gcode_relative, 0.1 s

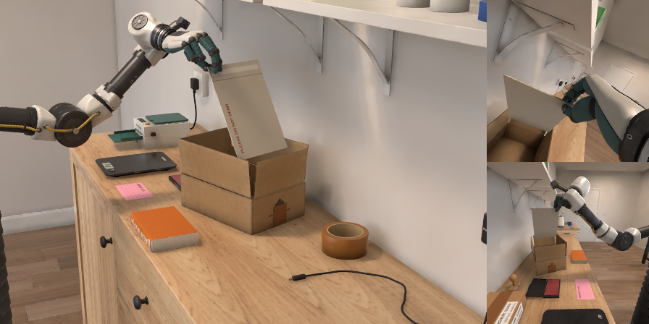R 676 -302 1223, 41 -51 -76, 22 -75 62, 0, tips 15 41 123, 22 54 124, 6 55 123, -10 43 56, -22 42 51. Camera 85 -1834 1517, 38 87 -31, 92 -40 0

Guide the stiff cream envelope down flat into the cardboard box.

G91 G1 X1.4 Y-3.1 Z-15.6
M100 (index) -0.5 -1.0 -0.7
